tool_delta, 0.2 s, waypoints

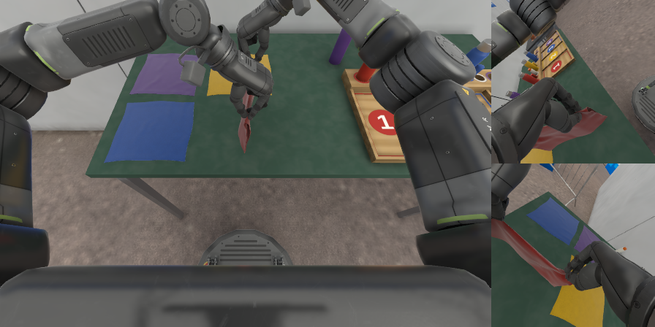R 19 336 503, 0 100 0, -100 0 1, 0, tips 17 38 124, 24 47 125, 6 43 123, -10 43 56, -22 42 51. L 18 334 308, 1 100 0, -100 1 1, 0, tips 15 -29 123, 22 -41 122, 5 -39 121, -10 -43 56, -22 -42 51. Base. Head 0 57. Camera 1312, 0 89 46, 100 0 0

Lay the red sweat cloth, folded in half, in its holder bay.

R500498500500500500501t502528486i494486494m498491493r500500500l501499501 L500498500500500500500t502476491i496509495m499506496r500501500l500500500 B502464499
